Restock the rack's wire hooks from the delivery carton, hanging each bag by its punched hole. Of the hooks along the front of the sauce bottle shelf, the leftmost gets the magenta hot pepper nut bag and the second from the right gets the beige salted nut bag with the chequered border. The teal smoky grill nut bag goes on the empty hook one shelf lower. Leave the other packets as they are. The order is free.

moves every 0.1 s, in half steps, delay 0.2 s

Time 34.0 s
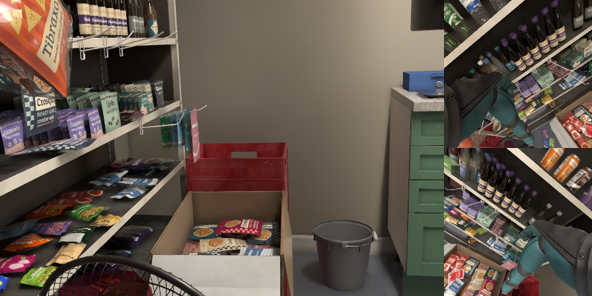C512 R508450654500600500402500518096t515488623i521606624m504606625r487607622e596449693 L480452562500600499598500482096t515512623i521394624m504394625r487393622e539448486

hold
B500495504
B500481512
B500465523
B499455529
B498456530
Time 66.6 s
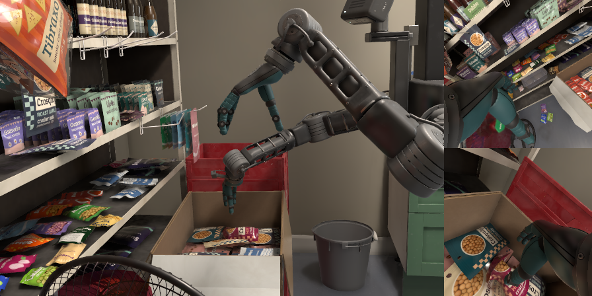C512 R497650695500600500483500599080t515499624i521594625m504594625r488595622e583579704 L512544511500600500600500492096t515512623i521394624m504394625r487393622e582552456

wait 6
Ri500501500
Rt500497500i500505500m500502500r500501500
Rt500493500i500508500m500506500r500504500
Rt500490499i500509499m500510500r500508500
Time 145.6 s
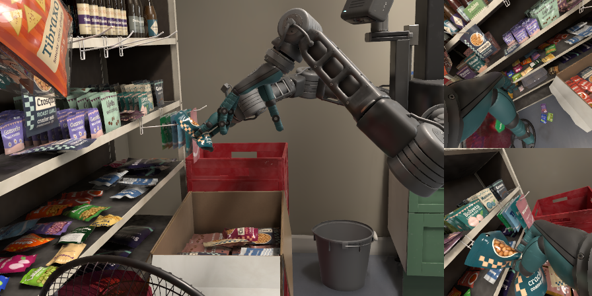C512 R474570648415553495501511599003t513527623i518544623m505545625r487547622e572537692 L512544511500600500600500492096t515512623i521394624m504394625r487393622e583552455

hold
hold
hold
hold
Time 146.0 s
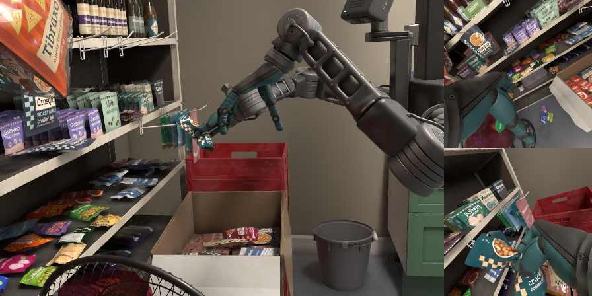C512 R474570647415553495501511599003t513527623i518544623m505545625r487547622e572537692 L512544511500600500600500492096t515512623i521394624m504394625r487393622e583552455

hold
hold
hold
hold
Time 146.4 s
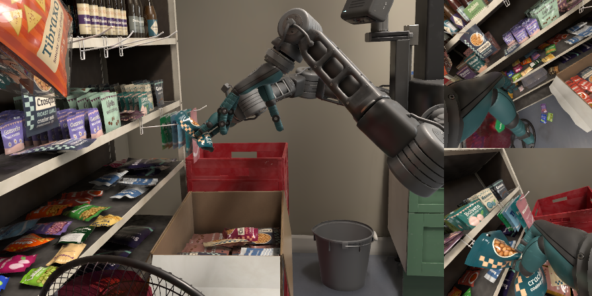C512 R474570647415553495501511599003t513527623i518544623m505545625r487547622e572537692 L512544511500600500600500492096t515512623i521394624m504394625r487393622e583552455

hold
hold
hold
hold
hold
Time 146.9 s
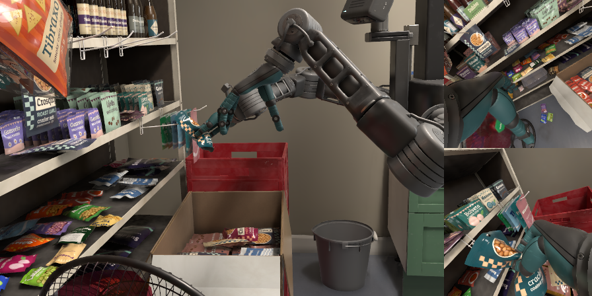C512 R474570647415553495501511599003t513527623i518544623m505545625r487547622e572537692 L512544511500600500600500492096t515512623i521394624m504394625r487393622e583552455

hold
hold
hold
hold
hold
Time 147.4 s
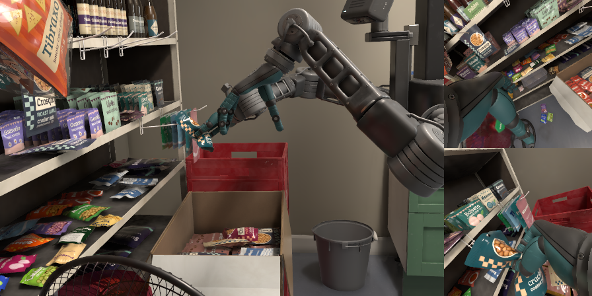C512 R474570647415553495501511599003t513527623i518544623m505545625r487547622e572537692 L512544511500600500600500492096t515512623i521394624m504394625r487393622e583552455

R498504501
R496508500
R494510501
R494508501
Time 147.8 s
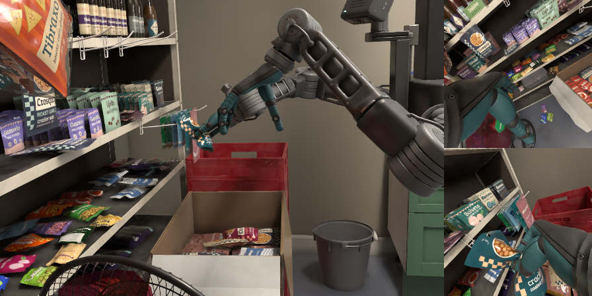C512 R474571647415553495501511599003t513527623i518544623m505545625r487547622e572537692 L512544511500600500600500492096t515512623i521394624m504394625r487393622e583552455

R497508502
R497508502
R494510501
R494508501
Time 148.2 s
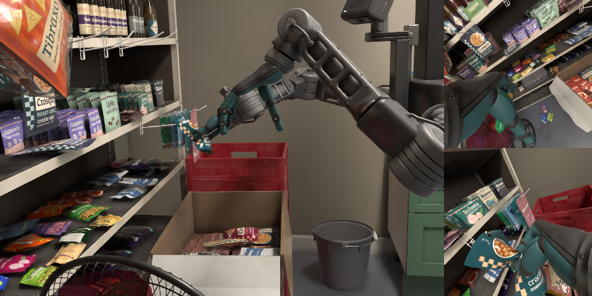C512 R473573647415553494501511599003t513527623i518544623m505545625r487547622e572538691 L512544511500600500600500492096t515512623i521394624m504394625r487393622e583552455

hold
hold
R500500500
hold
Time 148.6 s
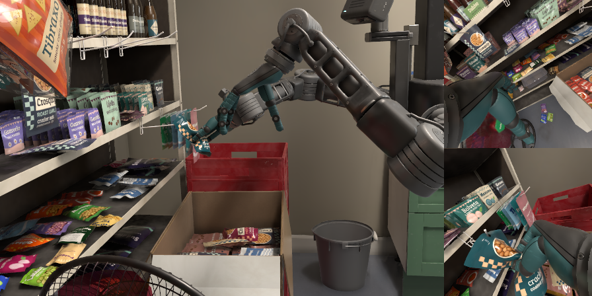C512 R472574648415553495501511599003t513527623i518544623m505545625r487547622e571539691 L512544511500600500600500492096t515512623i521394624m504394625r487393622e583552455

hold
hold
R500500500
hold
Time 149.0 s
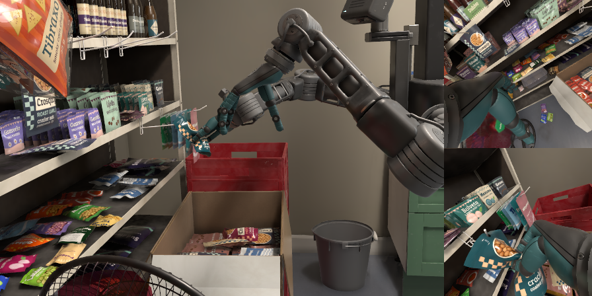C512 R472574648415553495501511599003t513527623i518544623m505545625r487547622e571539691 L512544511500600500600500492096t515512623i521394624m504394625r487393622e583552455

hold
hold
hold
hold
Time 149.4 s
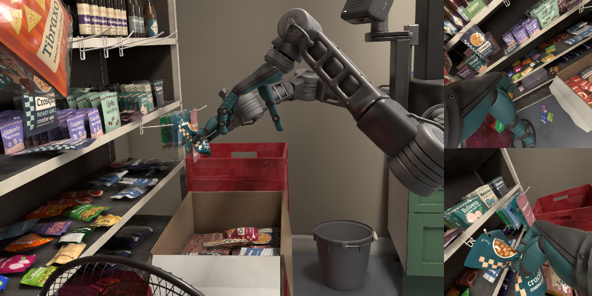C512 R472574648415553495501511599003t513527623i518544623m505545625r487547622e571539691 L512544511500600500600500492096t515512623i521394624m504394625r487393622e583552455

hold
hold
hold
hold
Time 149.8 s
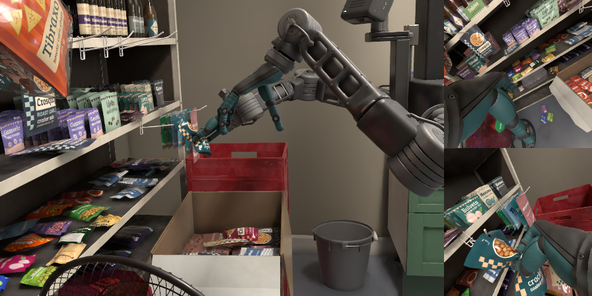C512 R472574648416553495501511599003t513527623i518544623m505545625r487547622e571539691 L512544511500600500600500492096t515512623i521394624m504394625r487393622e583552455

hold
hold
hold
hold
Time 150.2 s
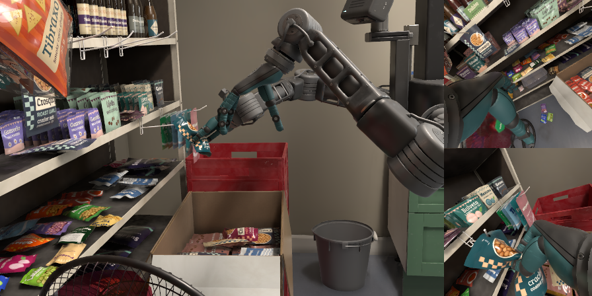C512 R472574648415553495501511599003t513527623i518544623m505545625r487547622e571539691 L512544511500600500600500492096t515512623i521394624m504394625r487393622e583552455

hold
hold
R498502501
R494508501499500503500
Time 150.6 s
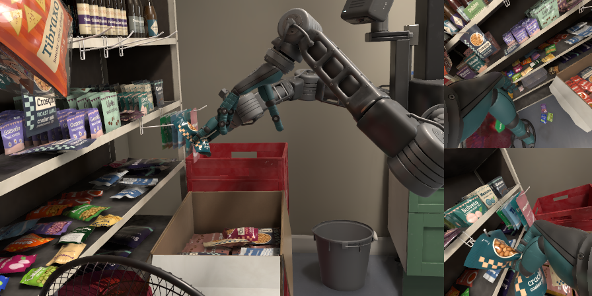C512 R472574648415553495501511599003t513527623i518544623m505545625r487547622e571539691 L512544511500600500600500492096t515512623i521394624m504394625r487393622e583552455

R490516503501500506500
R489522504502500508500
R489522504502500508500
R484520505501500509500
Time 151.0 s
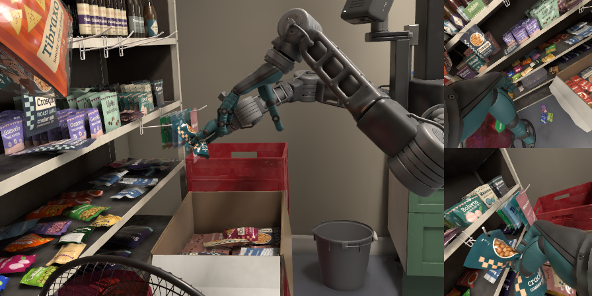C512 R470577648414550495500511599003t513527623i518544623m505545625r487547622e571541691 L512544511500600500600500492096t515512623i521394624m504394625r487393622e583552455

R480514505501500509500
R478508506501500509500
R477506504501500509500
R475506505503500510500
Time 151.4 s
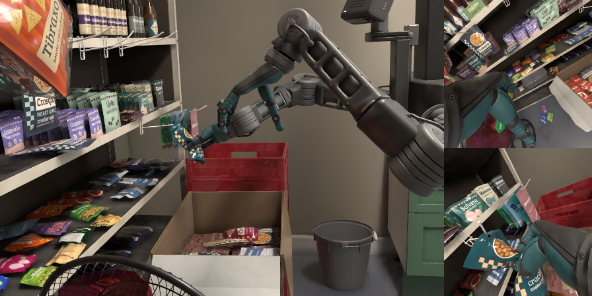C512 R466580649411545495500510600002t513527623i518544623m505545625r487547622e569543690 L512544511500600500600500492096t515512623i521394624m504394625r487393622e583552455

R475506505503500510500
R475504505502500508500
R475504505500500507500
R475504505500500507500
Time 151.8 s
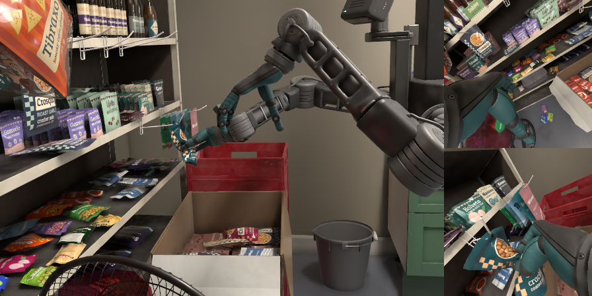C512 R461581650408539496499508600002t513527623i518543623m505545625r487547622e568545688 L512544511500600500600500492096t515512623i521394624m504394625r487393622e583552455

R474504503501500506500
R477502504500500504500
R479502503500500504500
R488502503
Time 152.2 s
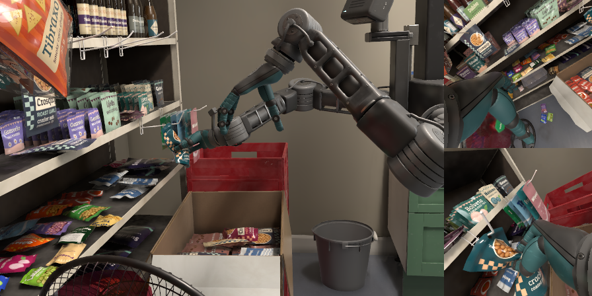C512 R455582651406535496499508600002t513527623i518543623m505545625r487547622e566547685 L512544511500600499600500492096t515512623i521394624m504394625r487393622e583552455

hold
hold
hold
hold
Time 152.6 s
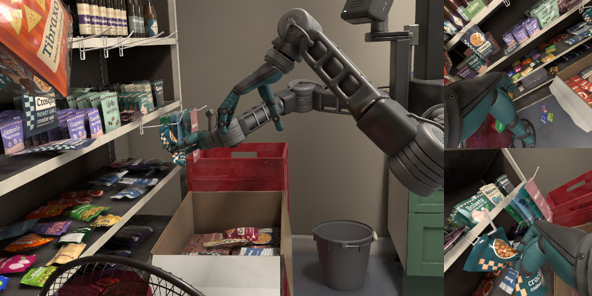C512 R454583652406533496499507600002t513527623i518543623m505545625r487547622e565548684 L512544511500600500600500492096t515512623i521394624m504394625r487393622e583552455

hold
hold
hold
hold
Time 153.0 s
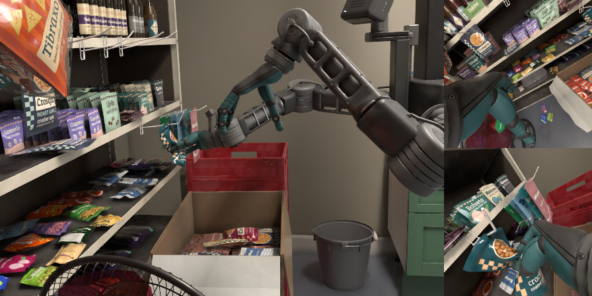C512 R454582652406533496499507600002t513527623i518544623m505545625r487547622e565548684 L512544511500600500600500492096t515512623i521394624m504394625r487393622e583552455

hold
hold
hold
hold
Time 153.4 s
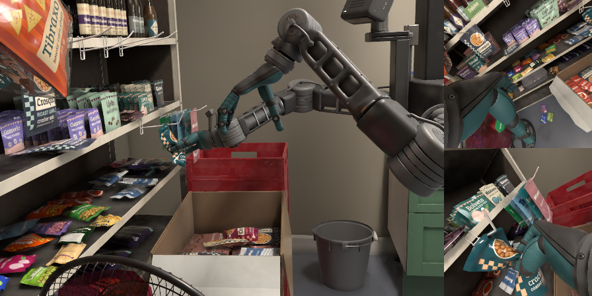C512 R454582652406533496499507600002t513527623i518544623m505545625r487547622e565548684 L512544511500600500600500492096t515512623i521394624m504394625r487393622e583552455

hold
hold
hold
hold
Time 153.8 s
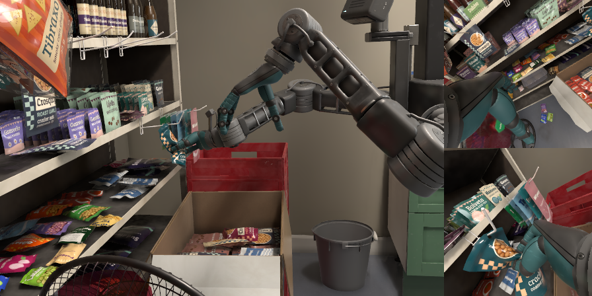C512 R454582652406533496499507600002t513527623i518544623m505545625r487547622e565548684 L512544511500600500600500492096t515512623i521394624m504394625r487393622e583552455

hold
hold
R500502500
R500504500
R500506500
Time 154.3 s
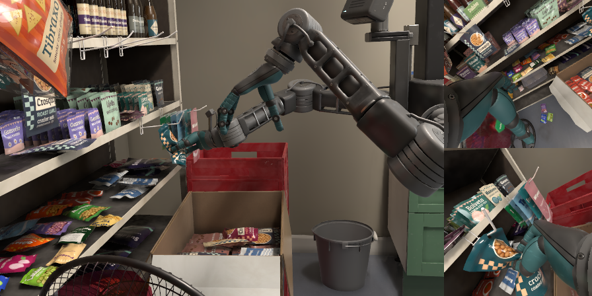C512 R454582652406533496499507600002t512527623i518543623m505545625r487547622e565548684 L512544511500600500600500492096t515512623i521394624m504394625r487393622e583552455

R500506500
R502506499
R502504499
hold
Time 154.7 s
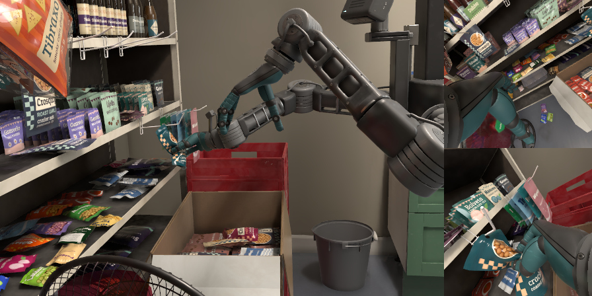C512 R454584652406533496499508600002t512527623i518543623m505545625r487547622e565548684 L512544511500600500600500492096t515512623i521394624m504394625r487393622e583552455

hold
hold
hold
R500500500
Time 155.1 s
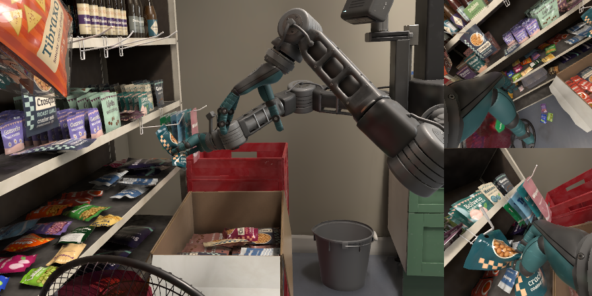C512 R454584651406533496499508600002t512527623i518543623m505545625r487547622e565548684 L512544511500600500600500492096t515512623i521394624m504394625r487393622e583552455

hold
hold
hold
hold
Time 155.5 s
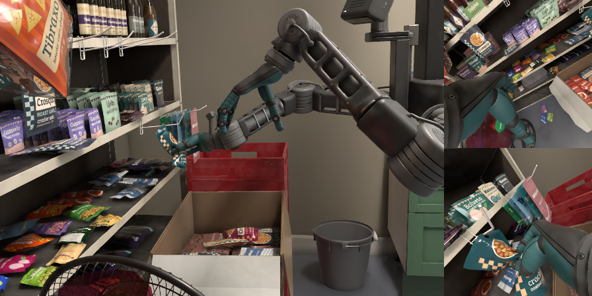C512 R454584651406533496499507600002t513527623i518543623m505545625r487547622e565548684 L512544511500600500600500492096t515512623i521394624m504394625r487393622e583552455

hold
hold
hold
hold
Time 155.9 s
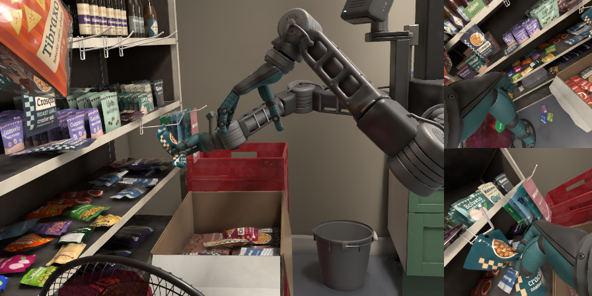C512 R454584651406534496499507600002t513527623i518543623m505545625r487547622e565548684 L512544511500600500600500492096t515512623i521394624m504394625r487393622e583552455

hold
hold
hold
Rt503510498i502494497m500498498r500501500
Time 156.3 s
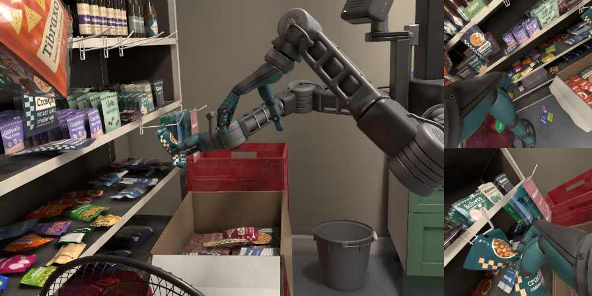C512 R454584651406534496499507600002t513527623i518543623m505545625r487547622e565548684 L512544511500600500600500492096t515512623i521394624m504394625r487393622e583552455

Rt503501500i503507502m499513501r499513502
Rt502488502i502530504m499528502r498530502
Rt502482502i501539502m499539502r500536500
Rt501481501i499532500m500527500r501525498
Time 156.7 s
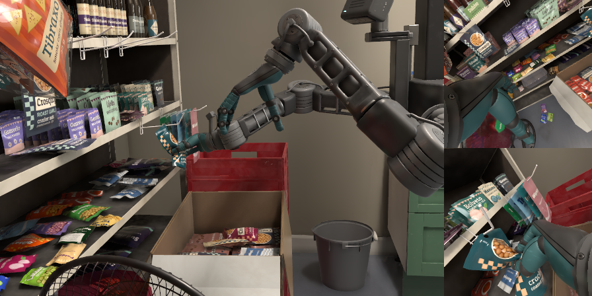C512 R454584651406534496499507600008t514527623i521547625m504552625r487555623e565548684 L512544511500600500600500492096t515512623i521394624m504394625r487393622e583552455

Rt500490500i500518498m500515498
hold
Ri500502500
Rt500501500
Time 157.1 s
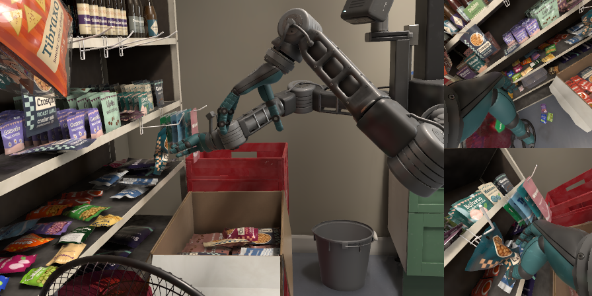C512 R454584651406533496499508600062t515508624i521584625m504585625r487585622e565548684 L512544511500600500600500492096t515512623i521394624m504394625r487393622e583552455

hold
hold
hold
R502500499
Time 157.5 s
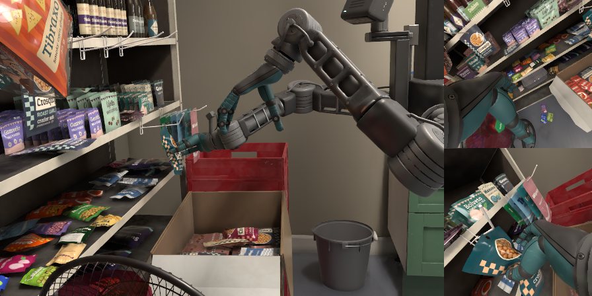C512 R454584651406533496499508600062t515508624i521585626m504586625r487585622e565548684 L512544511500600500600500492096t515512623i521394624m504394625r487393622e583552455

hold
hold
R501500502
hold
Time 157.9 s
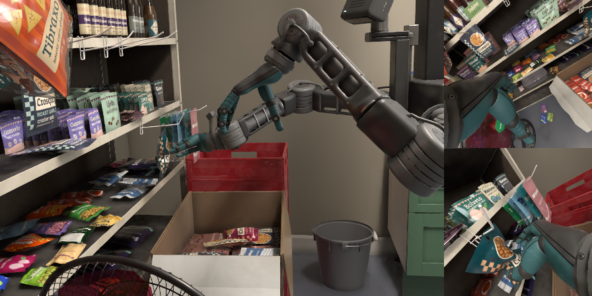C512 R454584651406534496499508600062t515508624i521585626m504586625r487585622e565548684 L512544511500600500600500492096t515512623i521394624m504394625r487393622e583552455

hold
R502500499
hold
R506500499
